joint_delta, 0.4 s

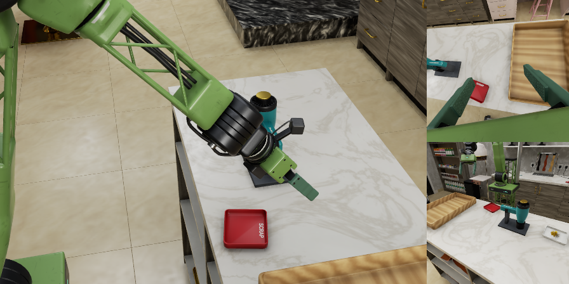R joints 3 8 130 71 14 95, 688 28 306, 59 21 -78, 29 -96 -3, 104. Torso joints 641. Base. Camera 351 -867 1057, 16 81 -57, 98 -21 -3

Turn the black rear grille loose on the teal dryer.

R474563409178493831500 B500500500
